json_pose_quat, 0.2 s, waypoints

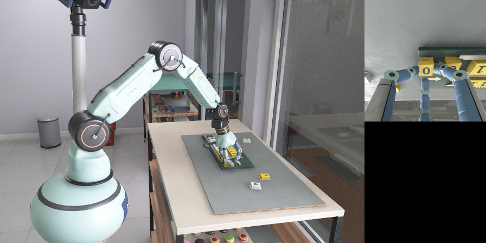R 582 171 45, 31 -2 -95, 52 84 15, 26, tips 0 -21 147, 21 13 147, -14 8 144. Base. Camera 102 -1073 658, 19 93 -31, 98 -20 1
{"arm": {"position": [0.582, 0.171, 0.045], "rotation": [0.151, 0.279, 0.948, 0.037], "gripper": 0.026, "thumb": [0.000, -0.021, 0.147], "index": [0.021, 0.013, 0.147], "middle": [-0.014, 0.008, 0.144]}, "base": [0.000, 0.000, 0.000]}

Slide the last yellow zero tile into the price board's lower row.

{"arm": {"position": [0.582, 0.186, 0.043], "gripper": 0.010, "thumb": [0.000, -0.016, 0.145], "index": [0.016, 0.006, 0.144]}}
